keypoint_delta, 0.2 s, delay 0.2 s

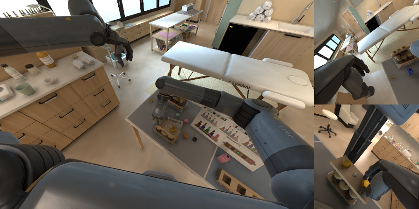R 22 550 305, 0 100 0, -42 0 -91, 23, tips 16 27 124, 25 66 125, 6 66 125, -13 40 66. L -157 282 491, 0 100 0, -41 0 -91, 41, tips 17 -18 123, 26 -75 124, 6 -75 124, -13 -40 67. Base. Camera 1575, 0 79 61, 100 0 0

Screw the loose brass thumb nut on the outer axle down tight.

R499501500502500478499500520t501512496i500494498m500493497r500500496 L500500500502500505498500496t500500500i500500500m500499499r500500499
